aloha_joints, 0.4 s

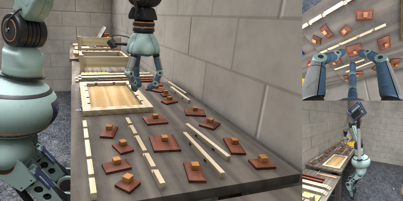R joints 47 23 98 8 54 -89, 332 -366 196, 0 1 -100, 80 61 0, 36, tips 0 -30 146, 21 12 146, -21 12 146. Torso joints 270. Base. Camera 154 -1062 388, 27 91 -32, 96 -27 4
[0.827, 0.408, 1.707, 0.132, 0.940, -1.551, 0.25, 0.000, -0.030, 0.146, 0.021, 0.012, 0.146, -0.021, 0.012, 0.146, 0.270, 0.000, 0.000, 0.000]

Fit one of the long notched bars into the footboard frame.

[0.823, 0.457, 1.723, 0.131, 0.867, -1.340, 0.25, 0.000, -0.026, 0.147, 0.022, 0.013, 0.147, -0.022, 0.012, 0.147, 0.270, 0.000, 0.000, 0.000]
